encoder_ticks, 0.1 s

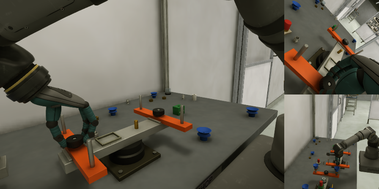R joints -71 47 -30 66 -3 99 136, 371 306 96, 0 1 -100, -4 -100 -1, 24, tips 12 21 104, 18 57 105, 4 58 105. Torso joints 519. Base. Camera 58 380 247, 76 -61 -23, -63 -77 -6
1240,2583,1702,2796,2018,3177,3598,24,12,21,104,18,57,105,4,58,105,519,0,0,2048

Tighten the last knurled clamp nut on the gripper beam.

1243,2587,1701,2790,2021,3185,3600,9,14,35,100,17,49,103,4,52,104,519,0,0,2048
